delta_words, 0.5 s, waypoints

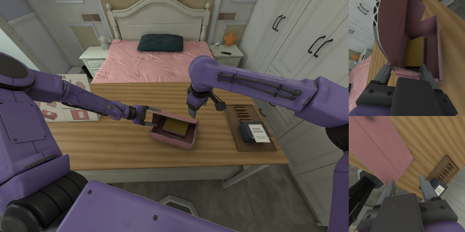R 100 396 355, 9 97 22, 65 -22 72, 65. L -100 546 424, 82 53 22, -24 66 -71, 72. Base. Head 16 52. Camera 684, 0 78 62, 100 0 0

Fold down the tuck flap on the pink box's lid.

R left 94 down 21 away 37 tipnear 4 ccw 22 tipright 3 L right 0 tipaway 0 close 4 B500500500
